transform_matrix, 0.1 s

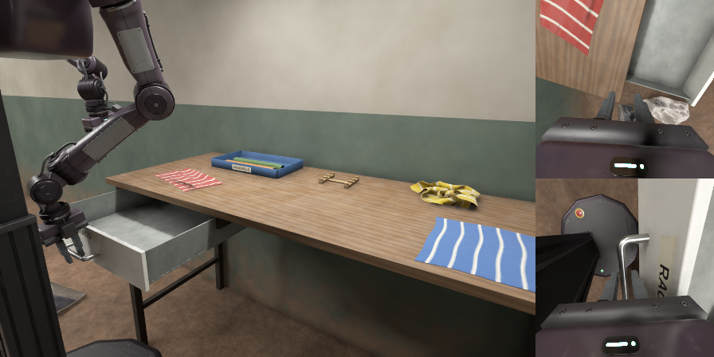R 46 -15 747, 18 -3 -98, 97 -14 18, 23. L 346 169 983, 17 0 -99, -99 0 -17, 34. Base. Camera -432 -832 1202, 87 41 -28, 42 -91 0
right matrix: 0.147 0.973 0.179 0.046 0.989 -0.144 -0.030 -0.015 -0.003 0.182 -0.983 0.747; gripper: 0.023
left matrix: 0.000 -0.986 0.168 0.346 -1.000 0.000 -0.002 0.169 0.002 -0.168 -0.986 0.983; gripper: 0.034
base: 0.000 0.000 0.000

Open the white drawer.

right matrix: 0.147 0.973 0.175 0.044 0.989 -0.145 -0.028 -0.014 -0.002 0.177 -0.984 0.748; gripper: 0.026
left matrix: 0.000 -0.986 0.167 0.346 -1.000 0.000 -0.002 0.169 0.002 -0.167 -0.986 0.983
